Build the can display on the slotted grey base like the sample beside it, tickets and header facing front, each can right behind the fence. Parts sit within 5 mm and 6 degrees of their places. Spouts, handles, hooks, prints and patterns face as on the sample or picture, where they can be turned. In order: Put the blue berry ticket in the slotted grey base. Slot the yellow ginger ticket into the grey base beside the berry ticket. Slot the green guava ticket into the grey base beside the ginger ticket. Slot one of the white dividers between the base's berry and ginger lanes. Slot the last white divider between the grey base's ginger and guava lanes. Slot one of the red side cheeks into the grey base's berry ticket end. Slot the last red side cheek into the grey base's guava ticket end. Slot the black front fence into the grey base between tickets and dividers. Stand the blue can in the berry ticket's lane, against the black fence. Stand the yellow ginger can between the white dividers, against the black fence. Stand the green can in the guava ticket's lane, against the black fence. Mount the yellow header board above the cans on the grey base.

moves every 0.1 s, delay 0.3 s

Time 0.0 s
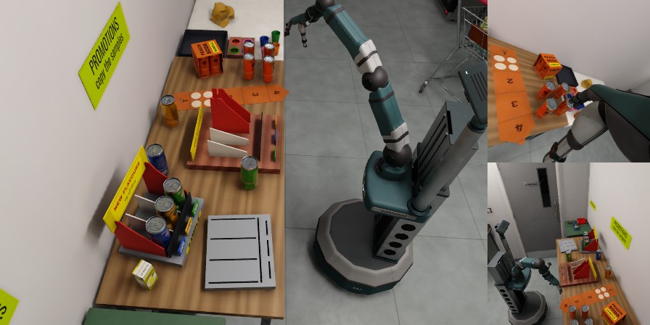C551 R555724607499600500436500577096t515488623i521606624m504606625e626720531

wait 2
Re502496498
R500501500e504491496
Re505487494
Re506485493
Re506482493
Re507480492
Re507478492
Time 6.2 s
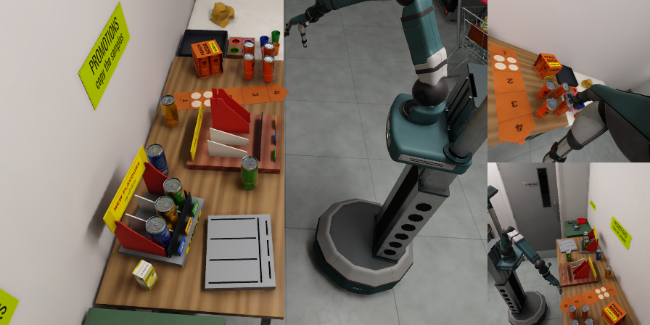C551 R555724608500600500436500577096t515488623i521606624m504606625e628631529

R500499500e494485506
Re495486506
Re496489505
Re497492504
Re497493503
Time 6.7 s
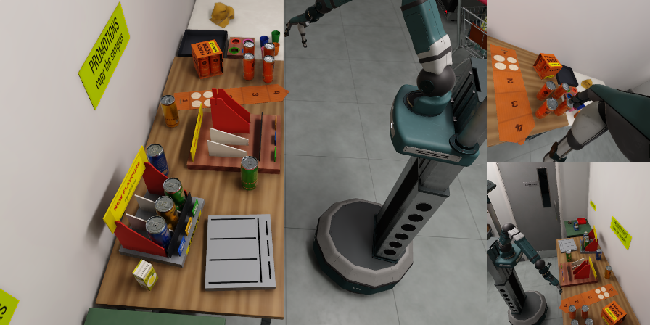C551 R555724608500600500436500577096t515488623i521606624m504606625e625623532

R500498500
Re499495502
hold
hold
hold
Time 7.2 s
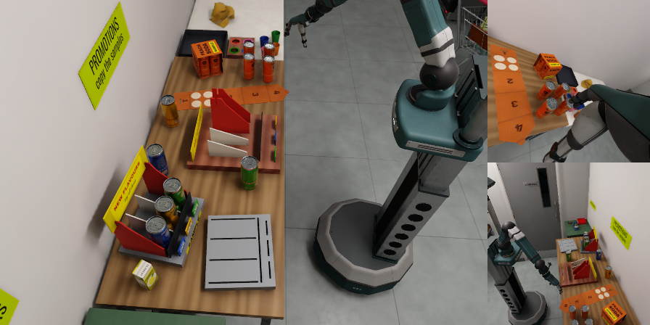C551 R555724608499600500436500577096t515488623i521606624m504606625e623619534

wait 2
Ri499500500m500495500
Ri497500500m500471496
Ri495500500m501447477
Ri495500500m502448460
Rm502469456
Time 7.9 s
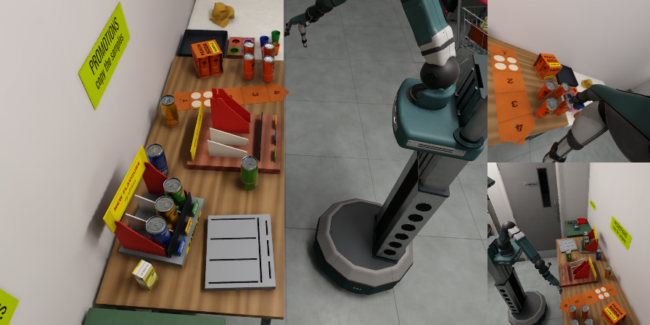C551 R555724608499600500436500577096t515488623i521606624m504605625e623618534

hold
Rm501498488
Rm500499496
hold
hold
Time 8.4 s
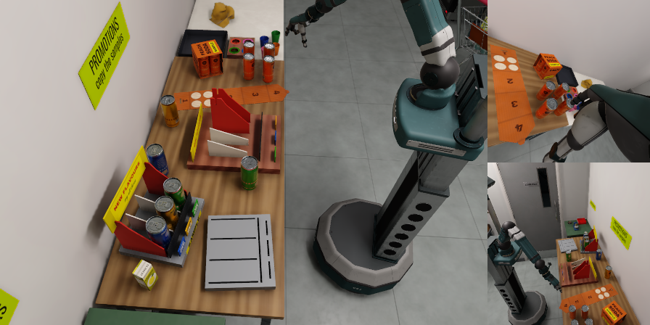C551 R555724608499600500436500577072t515488623i515605624m506544578e623618534

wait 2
B500500501
B497500507
B492500519
B487500533
R501499498 B482499545
B478499556
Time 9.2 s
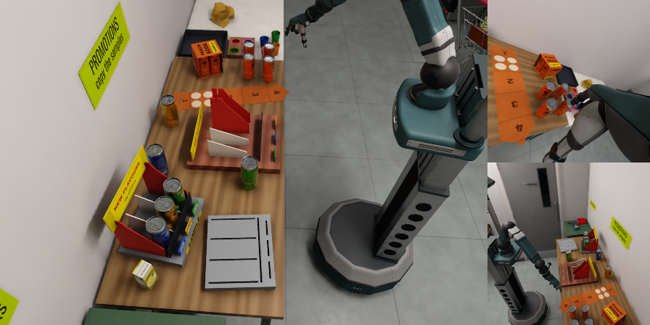C551 R554724606500600500435500576072t515488623i515605624m506543574e623618533

R500500499 B474498564
B471498571
B469498577
R501499499 B468498579
B468498581
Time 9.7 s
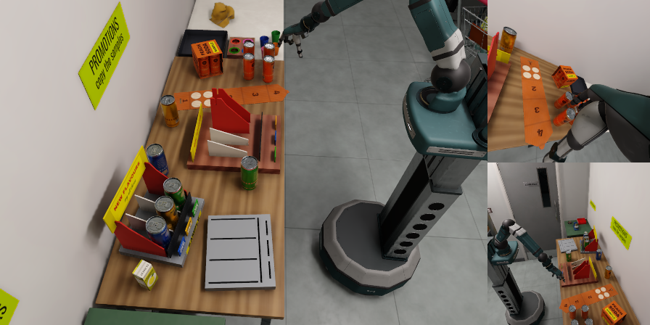C551 R544724579500600499422500562072t515488623i515605624m506543574e626618519

B468498579
B469498576
B472498570
B475498562
B479499552
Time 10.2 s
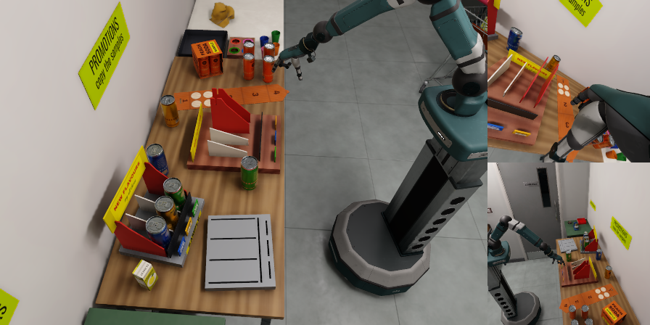C551 R540724541500600499408500540072t515488623i515605624m506543574e633618505

R499501501 B483499540
B489499528
B494499516
R498500501
hold
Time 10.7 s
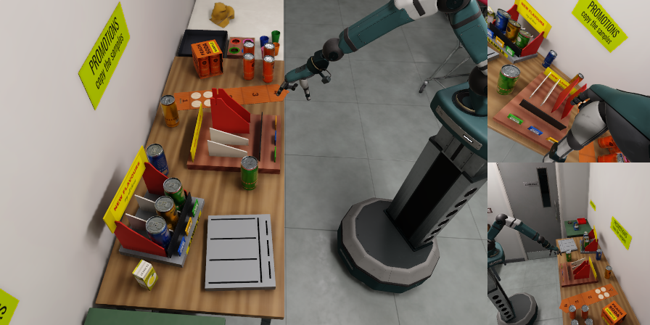C551 R544724510500600499402500520072t515488623i515605624m506543574e642618495

hold
hold
hold
B500500500
hold
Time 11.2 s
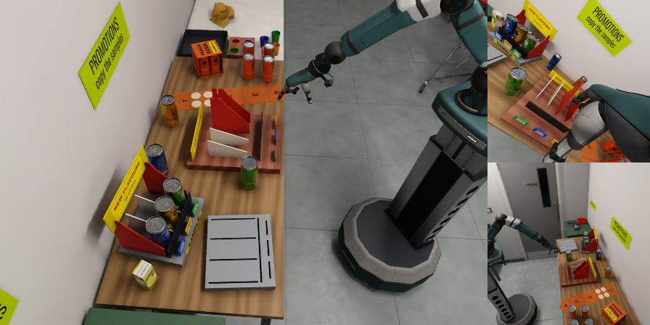C551 R545724507500600499402500518072t515488623i515605624m506543574e644618493

hold
hold
R497506502t500509502i500485502
R493513505501500500500t500512502i500483502
R489523507501499501500t500513501i500485501
R487531509t500510500i500489500
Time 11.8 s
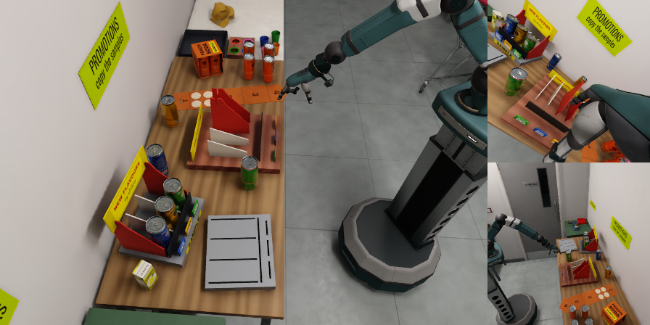C551 R545724506500600499402500518071t515488623i515605624m506543574e643619494

R486540510502499501500t500509500i500490500
R485545510t500510500i500489500
R484547510502499501500t500510500i500489500
R485547510502499502500t500509500i500488500
R487542509t500509500i500489500
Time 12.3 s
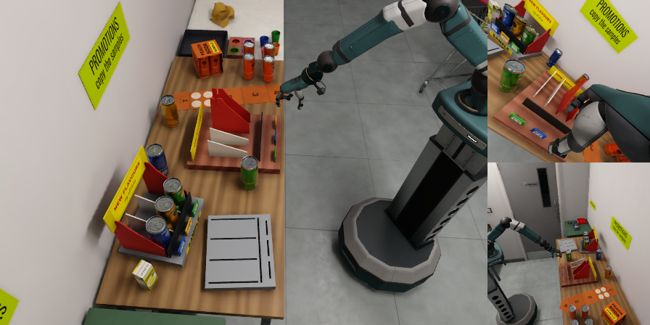C551 R540737510499600501401499517043t515505625i515583626m506543574e635627496

R490536507t500509500i500493500
R493527505501499501500t500510499
R496521503t500502499i500495499
R498514502t501511497i502487496m500500498
R500509501t500504500i500500499m500501500
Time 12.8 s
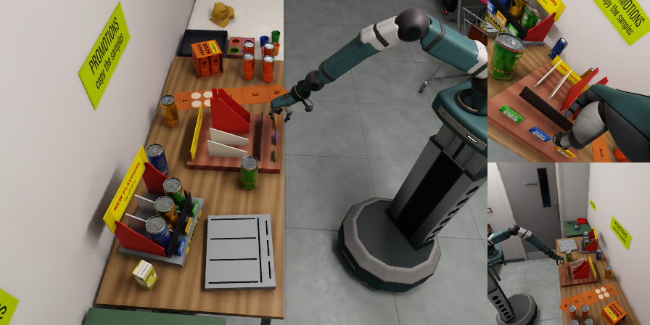C551 R532759515498600504401497516021t515519625i515566626m506543574e624645499

R499503500500500501500i499504501
R500501500t499500501m500500501
Rt500507498i501493498m500500499
Rt500501500i500501500m500499500
hold
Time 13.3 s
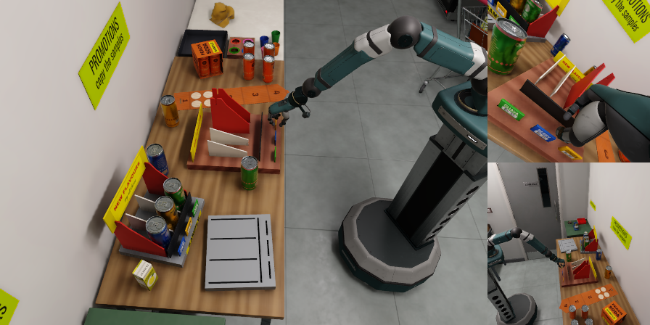C551 R531766516497600505401496515010t516528624i516562625m506544574e622651500

Rm500500501
hold
hold
hold
hold
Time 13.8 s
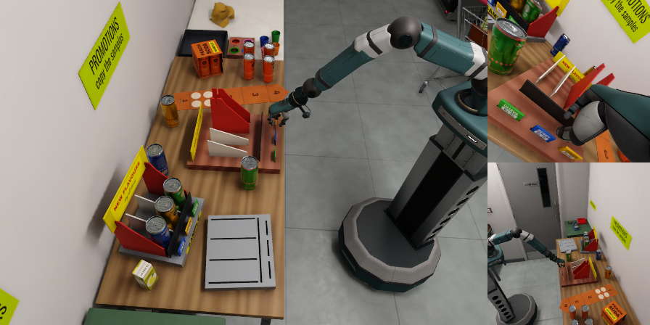C551 R531766516497600505401496515010t515529624i515564625m506544575e622651500

hold
R501509500
R501518500501499500500
R502525500
R501527499501499500500
R501528499
R501526500t500504500i500496500
R501521500500500500500t500504499i500497499m500500499
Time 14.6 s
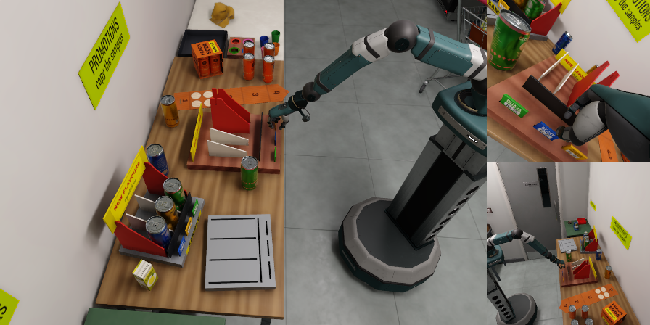C551 R532774516497600506401496514010t515529624i515564625m506544575e619657501

R501515500t500503500i500497500
R500509500t500502500i500498500
R500503500t500501501i500499501
Rt500502499i500497499
Rt500503500i501496500m500500501
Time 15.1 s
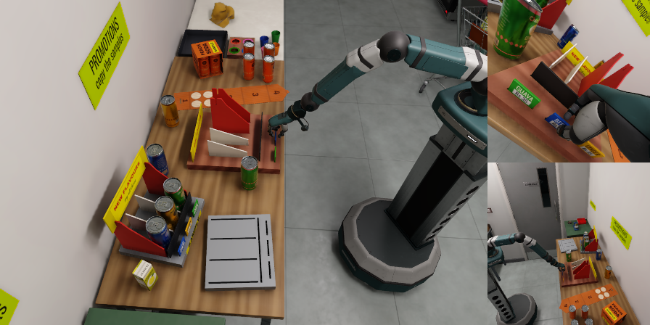C551 R532784516497600506401496513005t515532624i516561625m506544574e618664501

Rt500504500i501495500
hold
Rt499503500i500496500
Rt500504500i500499500
hold
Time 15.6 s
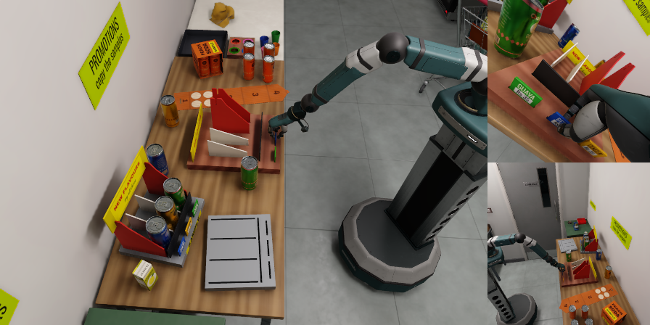C551 R532785516497600506401496513000t516536624i516557625m506543574e617665501

Rt500501500i500497499
Rt500503499i501492498m500500498
Rt501507497i502489496m500500497
Rt501509496i502488496m500500497
Rt501510496m500500497
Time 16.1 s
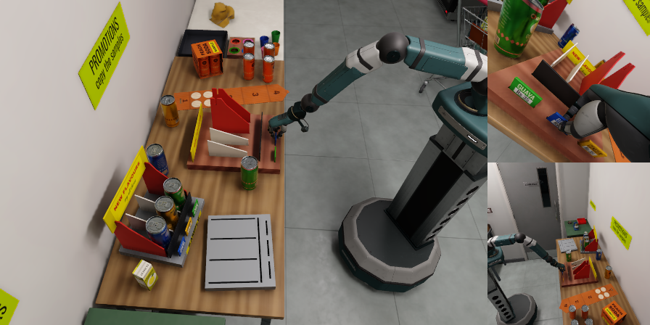C551 R532785516497600506401496513000t515539625i516556626m506544575e617665501

Rm500500497
Rm500500497
Rm500500497
hold
Rt501509497m500500497
R501496500t501507498i502491497m500500497
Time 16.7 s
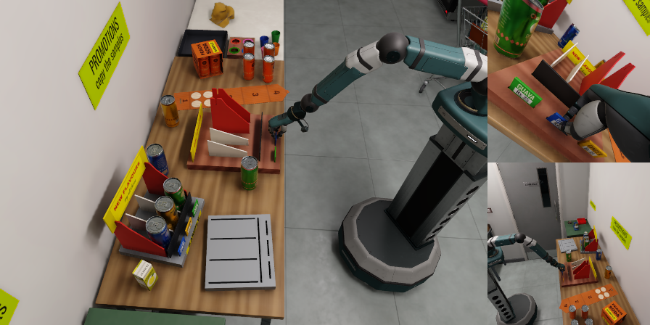C551 R532785516497600506401496513000t515539624i516554626m506544568e617665501

R500491500i501492497m500500497
R500486500t500506498m500501498
R501484500i501493498
R502485501t500506498i501494498
R505486503500501500500m500500501
R514488507499502500500t501505499
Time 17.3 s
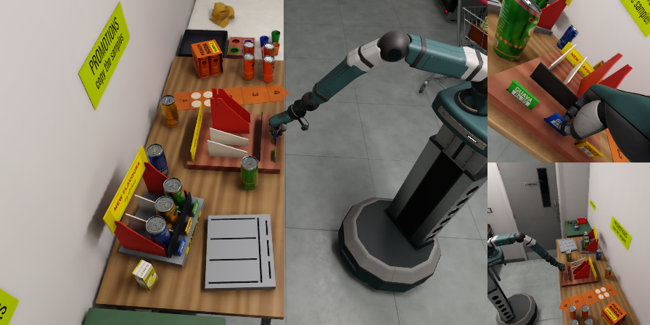C551 R532781516497600506401496513000t515538624i516553625m507544564e618661501

R525490511499504500500i501495498
R536491515499506500500m500500501
R543492519498507500500
R547493522498508500500
R550494523498509500500
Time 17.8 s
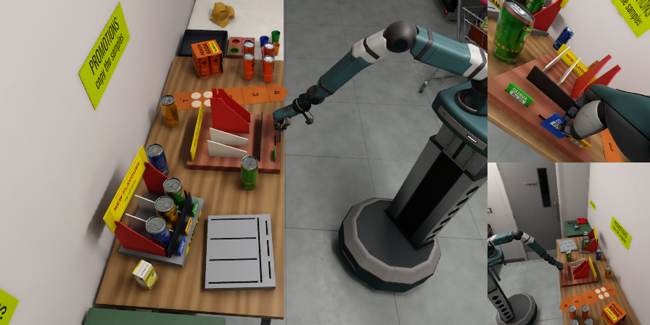C551 R539775519497600505402496517000t515538624i516554625m507545565e622651503

R551495523498509500500
R551496523498509500500
R551497524499510500500
R550497524498511500500
R549499524498511500500
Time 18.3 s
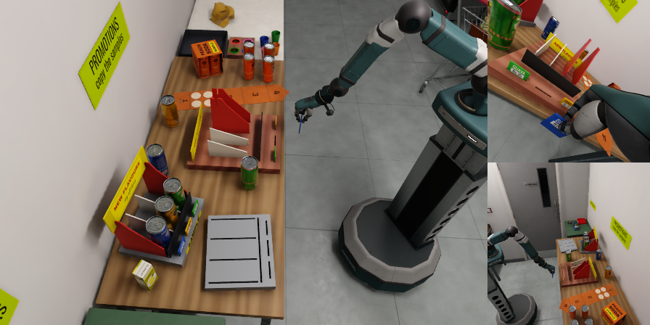C551 R562772528496600503405496531000t515538624i517554625m507545565e629641509

R547500522499510500500
R541501519499509500500
R534502516499508499500
R524504512499506499500
R515504508500504500500
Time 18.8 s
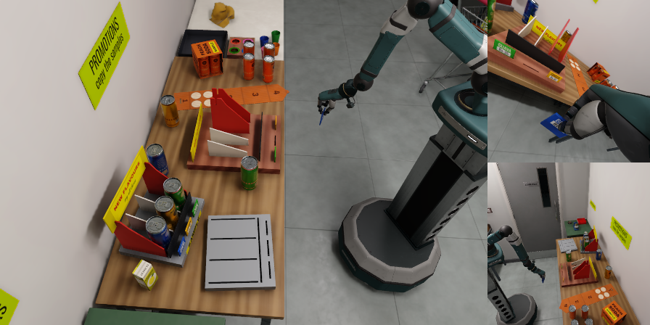C551 R587770539496600501412496548000t515538624i517554625m507545565e637634517

R508503505500502500500
hold
hold
hold
B502500502
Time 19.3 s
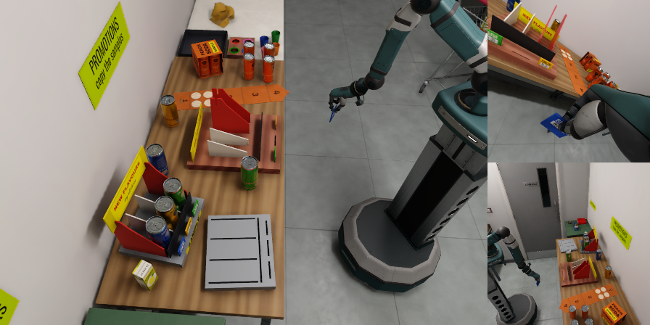C551 R598772544496600500418496557000t515538624i517554625m507545565e640634522

B507500508
B515500517
B524501528
R498500498 B533501537
B540502545
B547502551
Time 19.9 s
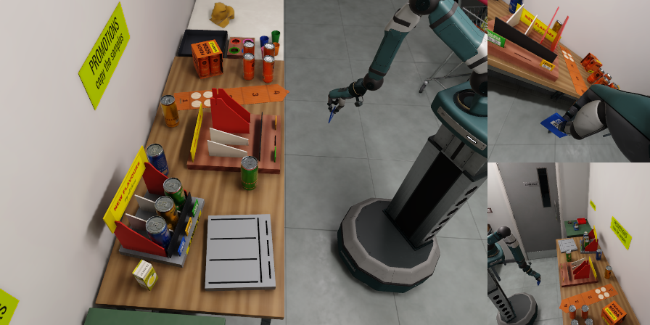C551 R595772541496600500416496555000t515538624i517554625m507545565e637634519

B553503559
B559503565
B563504571
R500500499 B568505576
B571505579
